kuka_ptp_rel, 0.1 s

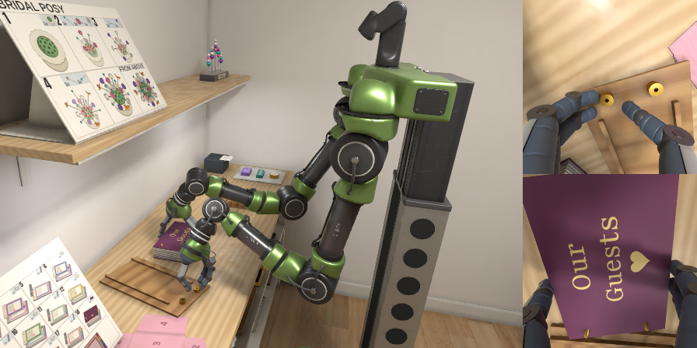R joints -23 26 85 -15 -76 -158, 631 -14 46, -4 -2 -100, -100 0 4, 126, tips 0 -76 144, 12 76 145, -12 77 145. L joints -11 3 116 -35 -97 -128, 491 205 39, -1 0 -100, 61 79 -1, 29, tips 0 24 146, 12 -22 146, -12 -22 146. Torso joints 564. Base. Camera 155 1094 760, 17 -92 -36, -98 -20 6

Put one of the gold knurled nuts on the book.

R: GRIP(121.0)
L: PTP_REL {A1 0.02, A2 -0.25, A3 -0.37, A4 0.04, A5 0.52, A6 0.34}
L: GRIP(29.0)
